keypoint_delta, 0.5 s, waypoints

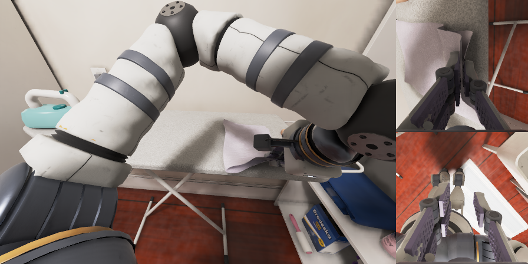R 239 38 -38, 0 100 0, 64 1 -77, 30. L 192 238 235, 12 80 59, -16 60 -78, 2. Camera 1163, 0 55 83, 100 0 0

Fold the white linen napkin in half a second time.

R500500500499500501499500501 L511446578499516468500527464
